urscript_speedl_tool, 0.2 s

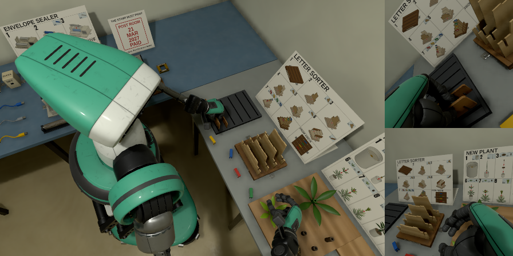R 264 840 185, -28 70 65, 92 1 40, 19, tips 15 30 124, 23 64 125, 6 64 125, -10 40 66, -21 40 60. L 95 986 603, 3 99 11, -91 7 -40, 0, tips 15 -40 124, 23 -54 125, 6 -54 125, -10 -41 57, -21 -41 52. Base. Camera 1058, -1 87 49, 100 2 0

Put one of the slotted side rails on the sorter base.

speedl(in_tool([0.000, 0.000, 0.000, 0.00, 0.00, 0.00]), a=5) # right
rq_move(207) # right
set_thumb([0.000, 0.000, 0.000]) # right
set_index([0.000, 0.000, 0.000]) # right
set_middle([0.000, 0.000, 0.000]) # right
set_ring([0.000, 0.000, 0.000]) # right
set_little([0.000, 0.000, 0.000]) # right
speedl(in_tool([0.051, -0.029, -0.147, 0.04, 0.03, 0.39]), a=5) # left
rq_move(255) # left
set_thumb([0.000, 0.000, 0.000]) # left
set_index([0.000, 0.000, 0.000]) # left
set_middle([0.000, 0.000, 0.000]) # left
set_ring([0.000, 0.000, 0.000]) # left
set_little([-0.002, -0.005, -0.004]) # left
set_base([0.000, 0.000, 0.00])
